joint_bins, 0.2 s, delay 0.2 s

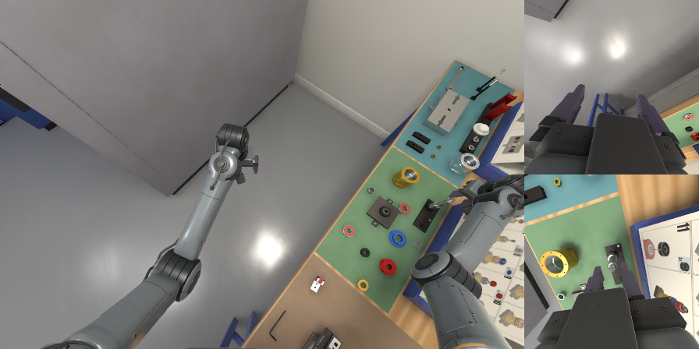R joints 24 23 47 57 5 -78 -12, 437 -711 158, 15 -14 -98, -70 -71 -1, 34. L joints 19 -5 -21 86 8 -106 14, 513 83 217, 0 0 -100, 0 -100 0, 94. Torso joints 682. Base. Camera 216 1 929, 36 1 -93, 2 -100 0

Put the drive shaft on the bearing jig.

128 128 128 124 128 132 128 92 128 128 128 128 128 128 128 255 128 128 128 128
